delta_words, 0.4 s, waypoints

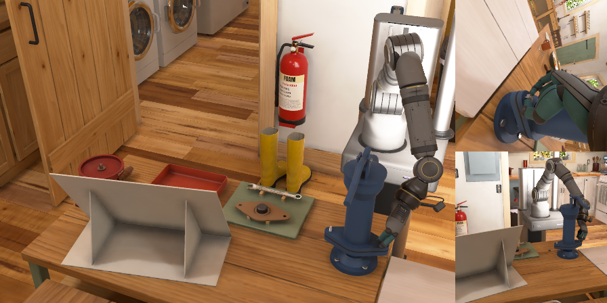R 367 957 1084, -35 92 15, -50 -5 -87, 4, tips 15 27 90, 16 49 91, 5 38 53. Base. Camera 1035, -1 53 85, 100 2 0

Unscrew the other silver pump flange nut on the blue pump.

R left 1 up 1 near 3 tipaway 7 ccw 46 tipleft 12 close 4t500508497i501493497m500500500 B500500500
